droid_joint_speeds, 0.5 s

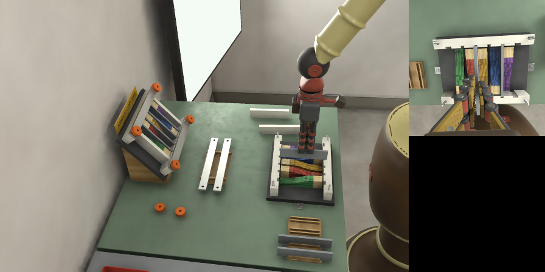R joints -11 -7 38 115 5 33 6, 414 86 123, 0 5 -100, 1 -100 -5, 5. Torso joints 186. Base. Camera 451 1081 1022, 20 -73 -65, -98 -19 -8

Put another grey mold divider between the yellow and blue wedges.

[0.13, 0.04, 0.05, 0.00, 0.03, -0.07, -0.15, 1.00, 0.000, 0.000, 0.000, 0.000]
